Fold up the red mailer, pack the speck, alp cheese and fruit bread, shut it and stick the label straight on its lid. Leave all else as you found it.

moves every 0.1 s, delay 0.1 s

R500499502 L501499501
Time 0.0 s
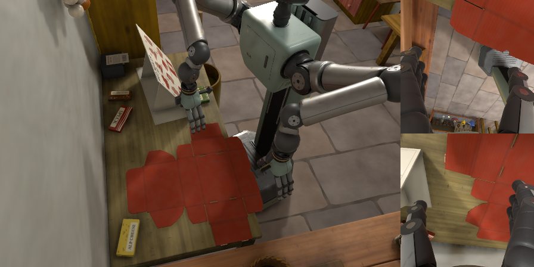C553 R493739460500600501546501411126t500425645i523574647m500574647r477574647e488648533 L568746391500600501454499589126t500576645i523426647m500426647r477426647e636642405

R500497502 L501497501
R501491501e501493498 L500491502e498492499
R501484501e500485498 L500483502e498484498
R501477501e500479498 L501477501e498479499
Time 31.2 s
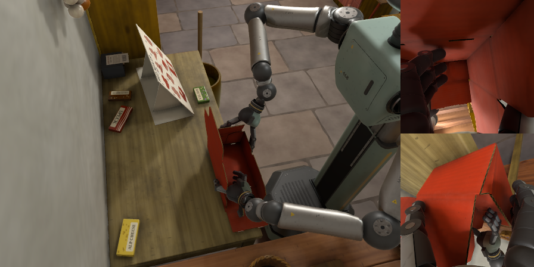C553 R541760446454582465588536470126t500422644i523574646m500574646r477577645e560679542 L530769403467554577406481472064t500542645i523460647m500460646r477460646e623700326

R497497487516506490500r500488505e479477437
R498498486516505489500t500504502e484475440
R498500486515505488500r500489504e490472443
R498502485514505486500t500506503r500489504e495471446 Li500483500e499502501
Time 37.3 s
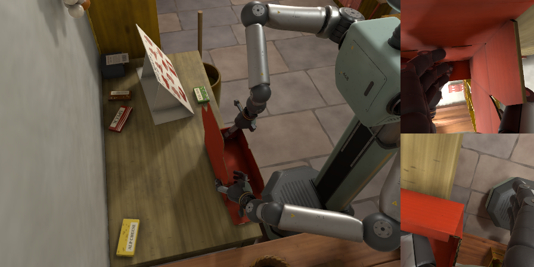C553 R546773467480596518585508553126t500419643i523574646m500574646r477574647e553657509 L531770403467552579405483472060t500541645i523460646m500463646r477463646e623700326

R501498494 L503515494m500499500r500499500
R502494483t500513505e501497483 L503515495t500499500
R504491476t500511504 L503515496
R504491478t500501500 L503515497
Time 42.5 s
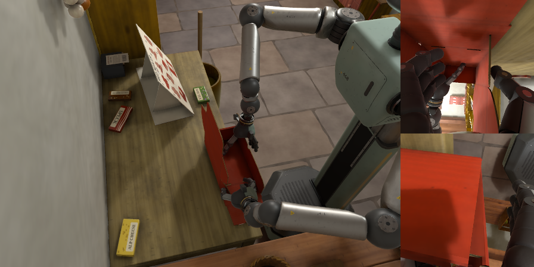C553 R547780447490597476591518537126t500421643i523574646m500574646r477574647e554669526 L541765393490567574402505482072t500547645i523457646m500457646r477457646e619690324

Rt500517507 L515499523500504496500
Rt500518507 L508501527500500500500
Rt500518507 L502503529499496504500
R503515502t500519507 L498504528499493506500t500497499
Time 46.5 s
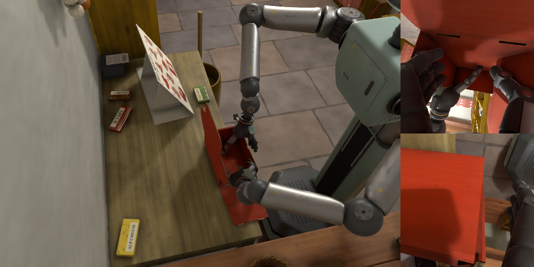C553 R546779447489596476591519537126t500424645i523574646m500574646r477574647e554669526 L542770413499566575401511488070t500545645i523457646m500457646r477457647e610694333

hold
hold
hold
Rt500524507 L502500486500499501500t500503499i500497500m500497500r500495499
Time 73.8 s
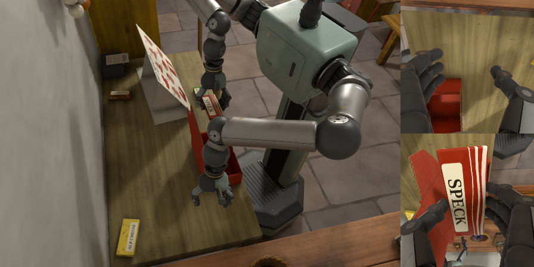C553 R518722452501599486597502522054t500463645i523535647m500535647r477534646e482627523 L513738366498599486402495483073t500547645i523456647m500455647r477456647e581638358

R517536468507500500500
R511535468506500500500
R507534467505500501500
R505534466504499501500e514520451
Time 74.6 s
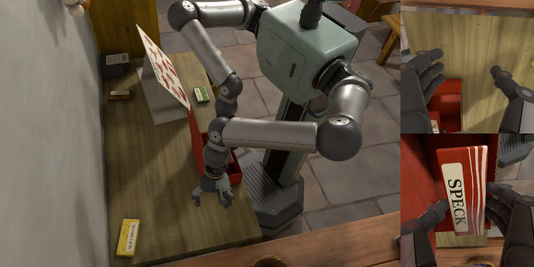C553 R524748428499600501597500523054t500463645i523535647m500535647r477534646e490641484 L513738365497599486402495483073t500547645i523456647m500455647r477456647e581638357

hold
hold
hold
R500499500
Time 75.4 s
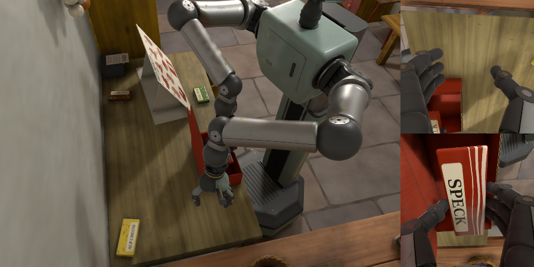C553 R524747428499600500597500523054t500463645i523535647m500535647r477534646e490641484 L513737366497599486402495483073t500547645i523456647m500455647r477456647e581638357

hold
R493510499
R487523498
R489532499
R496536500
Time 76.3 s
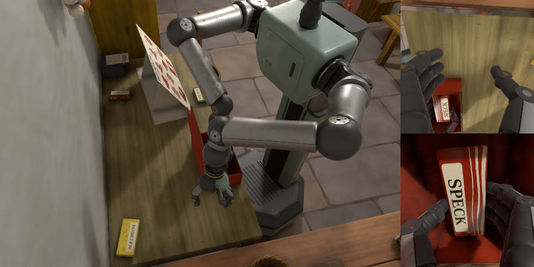C553 R520771427500600500597500523054t500463645i523535647m500535647r477534646e489657479 L513737366497599486402495483073t500547645i523456647m500455647r477456647e581638357

R500508502e500506499
hold
hold
R501499501
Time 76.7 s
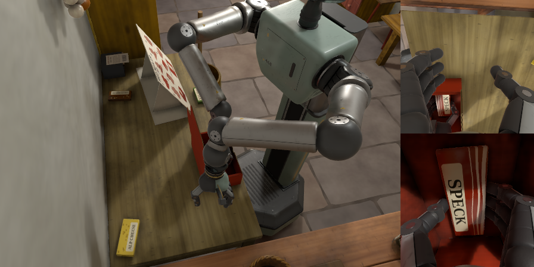C553 R520774427500600500597500523054t500463645i523535647m500534647r477534646e489658479 L513737366497599486402495483073t500547645i523456647m500455647r477456647e581639358

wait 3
R501499502
hold
hold
Ri500495499m500494499
hold
Rt500504500i500497500m500497500r500498500 L502502493
Rt500501500i500500501m500501500r500501500 L505508478502498500500
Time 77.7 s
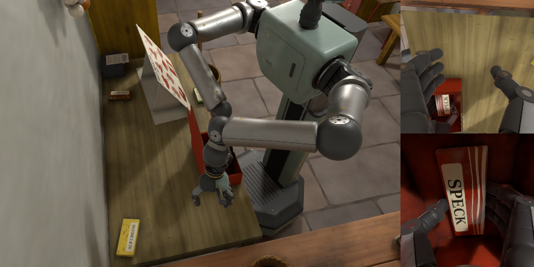C553 R520774427500600500597500523054t500463645i523534647m500534647r477534646e489658479 L513738365497599486402495483073t500547645i523456647m500455647r477456647e582639357

R500498501t500499500i500501500 L507512467503497500500
Ri500501500m500501500r500501500 L508513463503497500500
R500489501t500499500i500501500m500501500r500501500 L507514463502498500500
R500474502t500499500i500502500m500502500r500502500 L506513464502498500500
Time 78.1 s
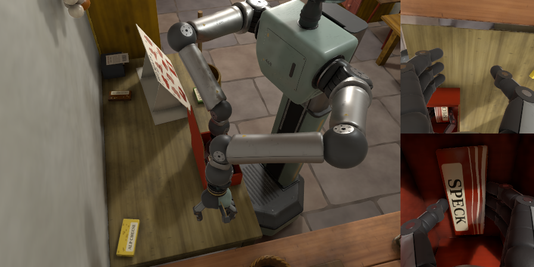C553 R520772427500600500597500523057t500461645i523536647m500536647r477536647e488657479 L516744349498600491402496479073t500547645i523456647m500455647r477456647e586644353

R500464502t500496500i500504500m500504500r500504500 L507512465503497500500
R501462502t500497500m500504500 L508512465502497500500
R504462503t500498500 L506509473501498500500
R509462505e504475506 L503503488
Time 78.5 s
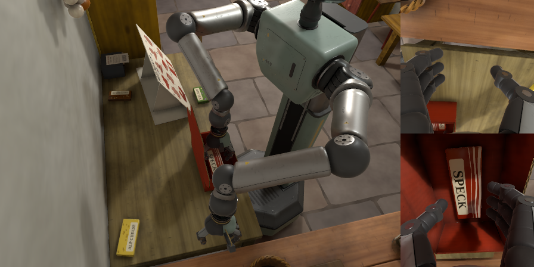C553 R520756428500600499597500523063t500459645i523539647m500539647r477539647e488647483 L518750334499600494403498475073t500547645i523456647m500455647r477456647e587649351

R509461514500504504500e506471507 L501500499500500500500
R504460527499511511500e507468510
R497461536498515515500e510464512
R493461539498517516500e519453512
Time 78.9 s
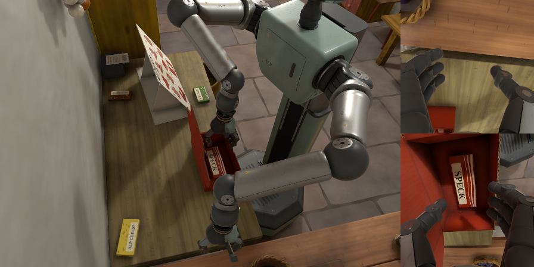C553 R522741435489599499599511513064t500459645i523540647m500540647r477539647e491632488 L518750333499600495403498475073t500547645i523456647m500455647r477456647e587649351

R488461539498517516500i500500499e527446515
R481463537499514514500e525452522
R473464534499511511500e513464533
R466467531499508507500e507471541
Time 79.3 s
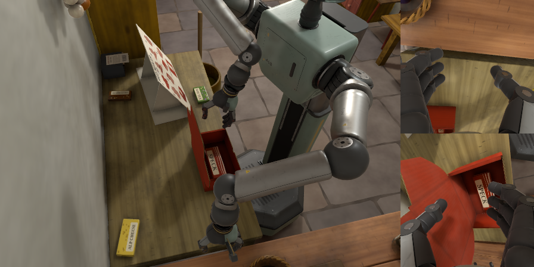C553 R515724451467594500594533490064t500459645i523539646m500540647r477539647e501612499 L519750333499600495403498475073t500547645i523456647m500455647r477456647e587649351

R463469528500506505500e507473546
R461469526500505504500e504482547
R460471526500504504500e498491547
R458474526500504504500e495497543
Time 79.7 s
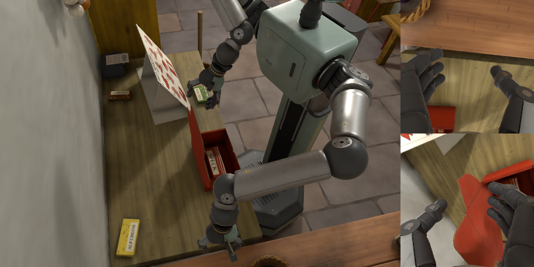C553 R498710463460592503590540481064t500459645i523540646m500540647r477539647e502603520 L518750333499600494403498475073t500547645i523456647m500455647r477456647e587649351

R455479525499505504500e495501538
R452482525499505505500
R452486524499505505500
R450487524499505505500
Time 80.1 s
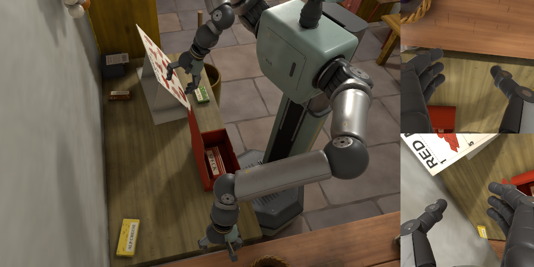C553 R478702474455589504586544475064t500459645i523540646m500540647r477539647e500605537 L518750333499600494403498475073t500547645i523456647m500455647r477456647e587649351

R451488524500505505500
R451488525500505505500e497508522
R463490519499504504500
R484494509
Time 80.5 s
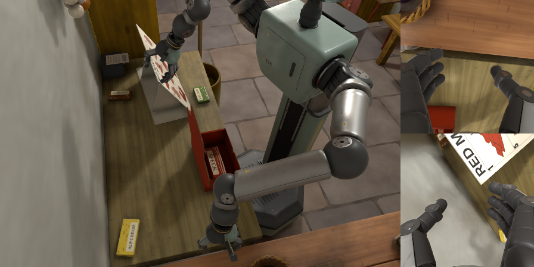C553 R455696485450586507581549467064t500459645i523540646m500540647r477539647e498609548 L518750333499600494403498475073t500547645i523456647m500455647r477456647e587649351

R498498502
hold
hold
hold
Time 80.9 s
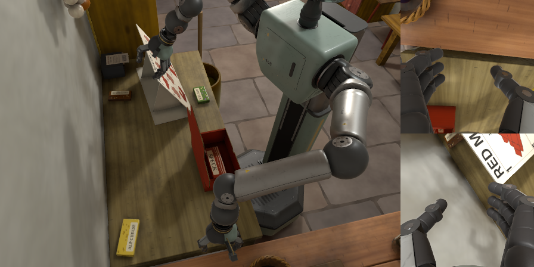C553 R455696485450586507580550467064t500459645i523540646m500540647r477539647e498609548 L518750333499600494403498475073t500547645i523456647m500455647r477456647e587649351

hold
L500499502
R501499500
L500499501
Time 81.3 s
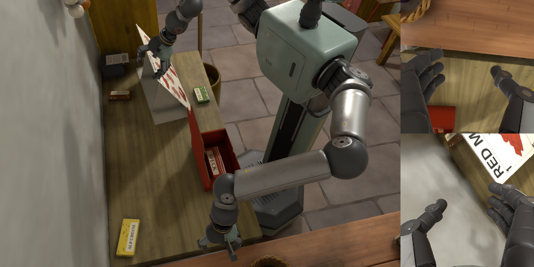C553 R454696485449586507580550467064t500459645i523540646m500540647r477539647e498609548 L518750333499600494403498475073t500547645i523456647m500455647r477456647e587649351

hold
hold
B501500499
B506501491
B515502475
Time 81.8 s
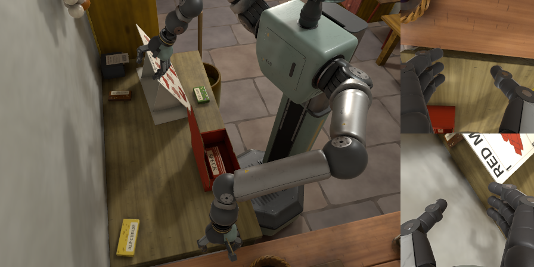C553 R454696485449586507580550467064t500459645i523540646m500540647r477539647e498609548 L517750334499600494403498475073t500547645i523456647m500455647r477456647e585649351

B525502458
R497502500 L497501500 B533503445
B538503438
B540503434
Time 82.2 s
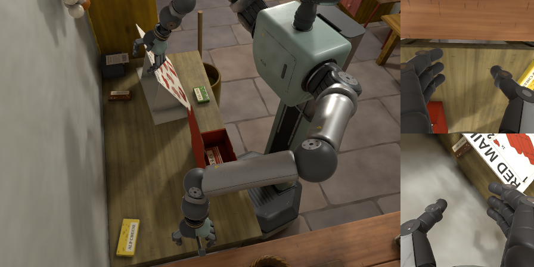C553 R446696499451586514575550456064t500459645i523540646m500540647r477539647e497609556 L487750340498600495401498489073t500547645i523456647m500455647r477456647e552650348

B538503437
B531503447
B524502459
B514501475
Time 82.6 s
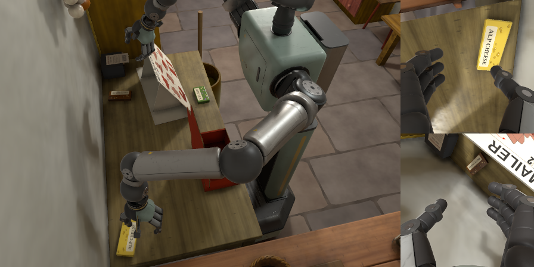C553 R437696518454586523566550444064t500459645i523540646m500540647r477539647e499609565 L449750354498600495400498507073t500547645i523456647m500455647r477456647e519649350

hold
hold
hold
hold
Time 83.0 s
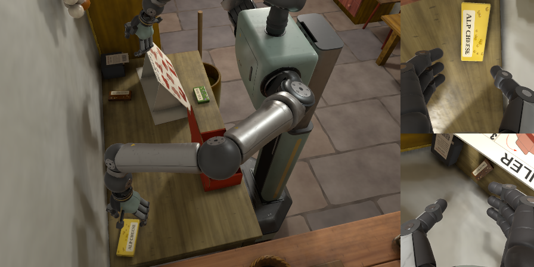C553 R437696522455586524564550442064t500459645i523540646m500540647r477539647e499609566 L445749357497600495400497509073t500547645i523456647m500455647r477456647e516649350

hold
hold
hold
hold
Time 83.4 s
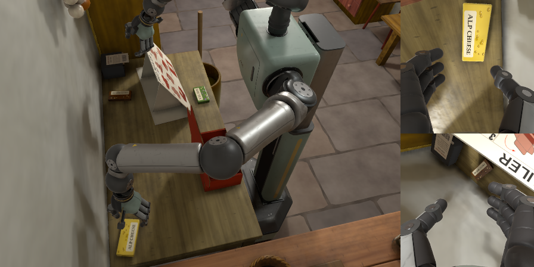C553 R436696521455586524564550442064t500459645i523540646m500540647r477539647e499609566 L444750357497600495400498509073t500547645i523456647m500455647r477456647e516649351

hold
hold
R486519497498502500500t500497500i500503500m500503500r500503500 L498502495501499500500
R471539494497505499500t500495500i500505500m500505500r500506500 L494506490502499499500
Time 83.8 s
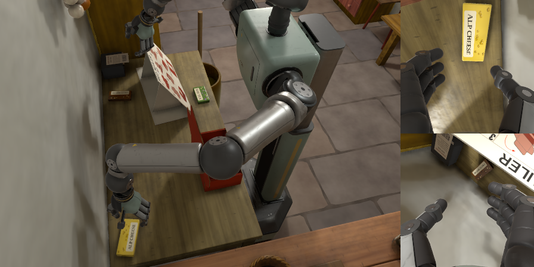C553 R436697521455586524564550442064t500458645i523540646m500540647r477540647e496610565 L445750357497600495400497509073t500547645i523456647m500455647r477456647e515650351

R465548494497506499500r500505500 L492508488502499498500
R466548493496506500500e469525481 L492507489502499499500e491515505
R468546494496506500500e469533486 L495505489502498499500
R470544495496506500500e468541490 L497504489502498499500
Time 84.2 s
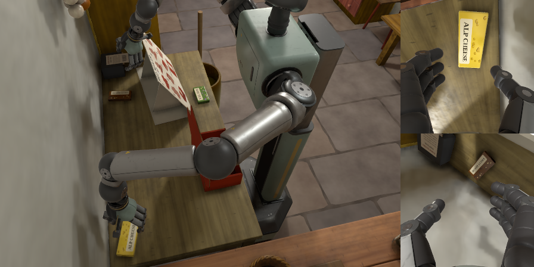C553 R419720518459588523558545432073t500454645i523544646m500544647r477544647e482622558 L441754351500600499400500507073t500547645i523456647m500455647r477456647e512655353

R471545497494509498500e471546494 L498502494
R473546501491514496500e476543493
R480540508489519492500e483536495
R488531512487523490500
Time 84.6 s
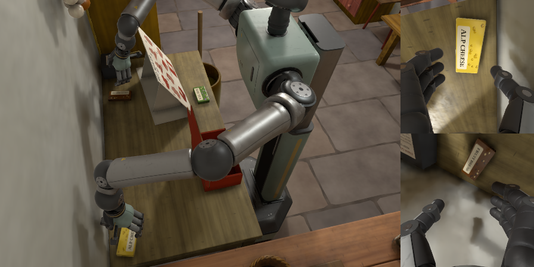C553 R408738518467592521548535420073t500454645i523544646m500544647r477545647e472640555 L440755349500600500400500506073t500547645i523456647m500455647r477456647e511656354

R495525515486525489500 L502498500
R499522517486525488500
R500520517486525487500
R500519517487524488500
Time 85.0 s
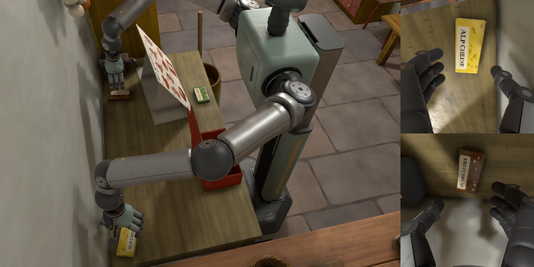C553 R406749524490599509518511402073t500454645i523544646m500545647r477545647e469651558 L440754349500600500400500506073t500547645i523456647m500455647r477456647e511656353

R500511511492514493500
R501503503497504498500
hold
hold
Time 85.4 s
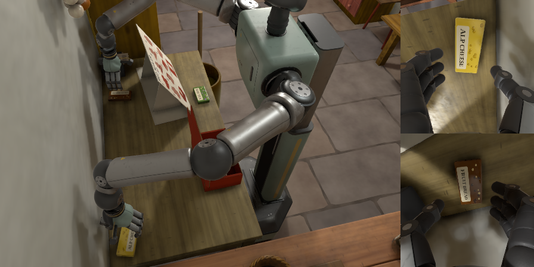C553 R406753527500600499501499400073t500454645i523544646m500545647r477545647e469655559 L440754350500600500400500506073t500547645i523456647m500455647r477456647e511656354

hold
hold
R500518498500499500500 L501518500
R499536496500498500500 L501536499
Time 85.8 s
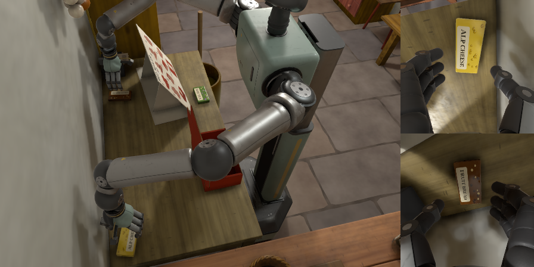C553 R406754527500600499501499400073t500454645i523544646m500545647r477545647e468656558 L440755349500600500400500506073t500547645i523456647m500455647r477456647e510657354

R499539496501498500500 L501539498e492531504
R499532498500498500500 L500532499
R501525499 L502526500
R502520501500500501500 L502519501
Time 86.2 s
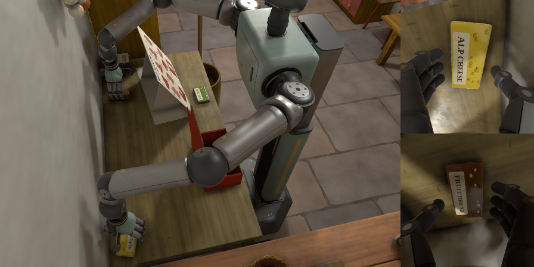C553 R405770525501600500504500400073t500454645i523544646m500545647r477545647e466665554 L440771349500600500400500506073t500547645i523456647m500455647r477456647e508668355

R502512501 L502511501
hold
L501499500
hold
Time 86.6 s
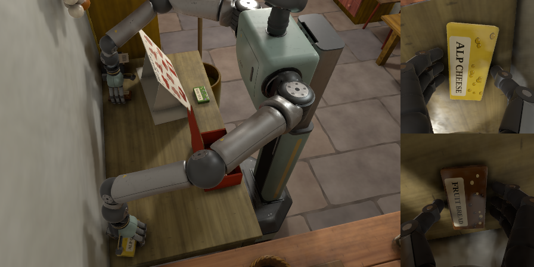C553 R405775525500600500504500400073t500454645i523544646m500545647r477545647e466667554 L440776349500600500400500506074t500547645i523456647m500455647r477456647e508670356

L502499500
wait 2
R502498501
Lm500501500
Lm500501500
R501499500
hold
Rt500504500i500496500m500497500r500496500 Lt500498500i500503500m500503500r500503500
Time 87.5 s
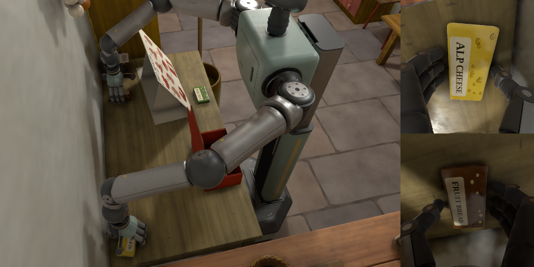C553 R405774525500600500504500400073t500454645i523544646m500544647r477545647e466667554 L440776349500600500400500506073t500547645i523456647m500455647r477456647e508670355

Rt500505500i500495500m500495500r500495500 Lt500496500i500505500m500505500r500505500
Rt500505500i500495500r500495500
Rt500505500i500495500m500495500r500495500 Lt500496500i500505500m500505500r500505500
Rt500505500i500495500m500495500r500495500 Lt500496500i500505500m500505500r500505500
Rt500505500i500495500m500495500r500495500 Lt500496500i500505500m500505500r500505500
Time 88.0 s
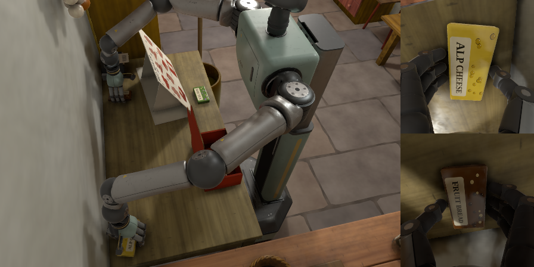C553 R405774525500600500504500400062t500459645i523538646m500539647r477539647e466667554 L440776349500600500400500506065t500543645i523461647m500460647r477461647e508670355

Rt500505500i500495500m500495500r500495500 Lt500495500i500505500m500505500r500505500
Rt500501500i500495500m500495500r500495500 Lt500500499i500505500m500505500r500505500
Ri500501500m500495500r500499500 Li500505500m500505500r500501500
Rt500504500i500499500m500499500 Li500500499m500505500
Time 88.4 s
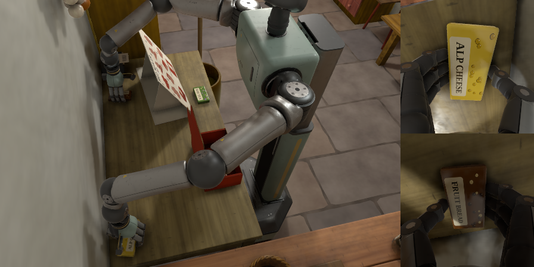C553 R405774525500600500504500400056t500461645i523535646m500534647r477534647e466667554 L440776349500600500400500506058t500542645i523466647m500466647r477466647e508670355

Rt500508499i500499500r500499500 Lm500506500r500499500
Ri500498500 Lt500497500i500502500m500501500r500502500
Ri500497500m500497500r500497500 Lt500493500i500504500m500502499r500504499
Rm500496499
Rr500496499 Lm500503499
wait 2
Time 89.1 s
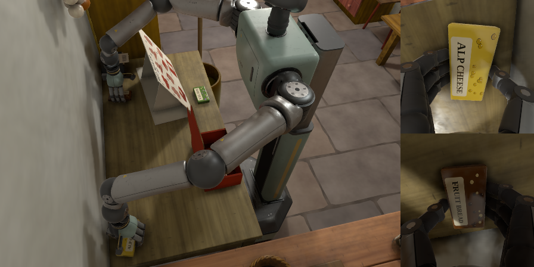C553 R405774525500600500504500400054t500463645i523535647m500535647r477535646e466667554 L440776349500600500400500506057t500541645i523467647m500467647r477467646e508670355

Li500504500
hold
L502498500
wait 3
R501483501 L502484501
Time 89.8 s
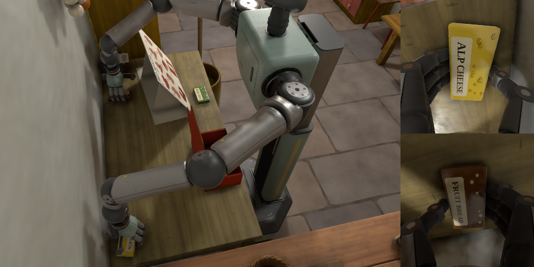C553 R406774525500600500504500400054t500463645i523535647m500535647r477535646e466667554 L440775349500600500400500506057t500542645i523467647m500467647r477467646e508670355

R502467500500499501500 L502469501
R503458497503495502500 L505463504500498500500
R505458495507490504500 L509465508500497500500
R506460491511484506500 L513470514500495500500
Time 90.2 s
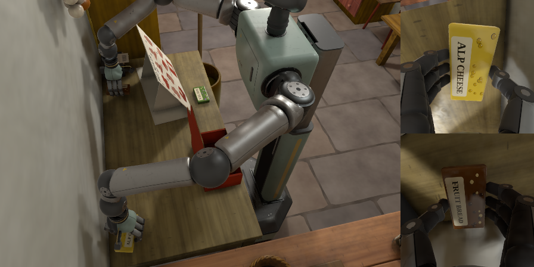C553 R406759524496600505512505401054t500463645i523535647m500535647r477535646e468657556 L441762350500600499400500503057t500542645i523467647m500467647r477467646e512661352

R506464488514480508500 L517476519501493500500
R507468487515478509500 L519480521501492500500
R509468487515477509500 L520481522500491500500
R513464488514476508500 L520481524500490500500e509491494
